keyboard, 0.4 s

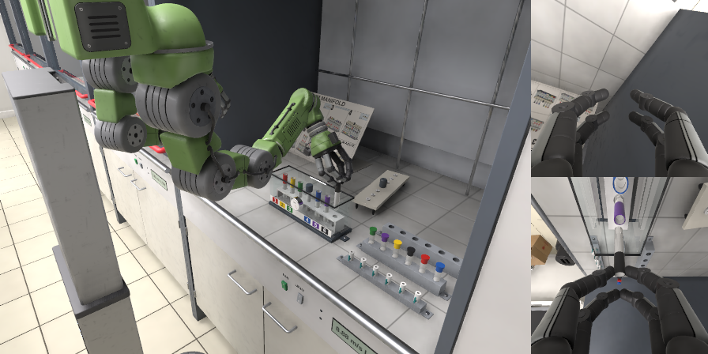R 221 498 944, 42 77 -47, 75 0 67, 11, tips 19 -13 146, 18 14 146, -18 7 144, -18 -6 144. L -193 429 1404, 18 91 39, -92 1 40, 29, tips 18 22 147, 18 -23 146, -18 -22 146, -18 22 146. Base. Camera 695, 0 46 89, 100 1 0

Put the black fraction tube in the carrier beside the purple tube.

R> f9 e2 x11
